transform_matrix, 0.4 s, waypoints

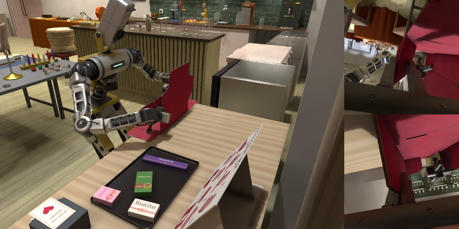R 467 -48 849, 2 91 -41, -100 1 -1, 3. L 310 170 832, -2 -94 -34, 100 -2 0, 22. Base. Camera 1047 -1068 1445, -43 79 -45, 88 48 0
right matrix: 0.008 -1.000 0.017 0.467 -0.409 0.012 0.912 -0.048 -0.912 -0.014 -0.409 0.849; gripper: 0.003
left matrix: 0.008 1.000 -0.019 0.310 0.344 -0.020 -0.939 0.170 -0.939 0.001 -0.344 0.832; gripper: 0.022
base: 0.000 0.000 0.000

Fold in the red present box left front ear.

right matrix: 0.006 -1.000 0.020 0.467 -0.423 0.016 0.906 -0.049 -0.906 -0.014 -0.423 0.843; gripper: 0.000
left matrix: 0.007 1.000 -0.015 0.313 0.343 -0.017 -0.939 0.160 -0.939 0.002 -0.343 0.826; gripper: 0.007
